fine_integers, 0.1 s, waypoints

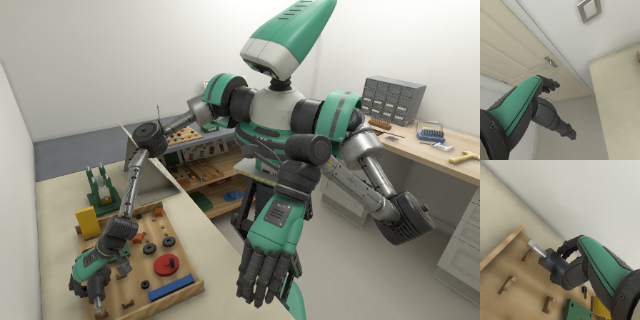R 599 -244 935, -9 -19 -98, 90 -43 0, 35, tips 15 20 124, 24 70 126, 5 70 126, -10 43 56, -22 42 51. L 496 226 1234, 0 0 -100, -100 0 0, 96, tips 15 12 123, 21 -106 124, 4 -106 125, -13 -107 122, -28 -104 102. Base. Camera 796 372 1631, -73 -48 -48, -56 83 2
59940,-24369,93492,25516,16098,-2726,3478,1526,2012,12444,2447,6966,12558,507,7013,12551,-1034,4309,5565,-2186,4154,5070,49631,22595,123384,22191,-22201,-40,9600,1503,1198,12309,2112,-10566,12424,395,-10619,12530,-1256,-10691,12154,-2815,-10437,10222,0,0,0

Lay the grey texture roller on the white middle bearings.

58762,-26195,99348,25551,15940,-2794,2094,1904,6169,10762,2047,4566,11758,484,4827,11629,-1058,4342,5543,-2144,4150,5067,49464,22638,123419,22213,-22213,-1,9600,1502,1198,12309,2112,-10566,12424,395,-10619,12530,-1256,-10691,12154,-2815,-10437,10222,13,20,-4
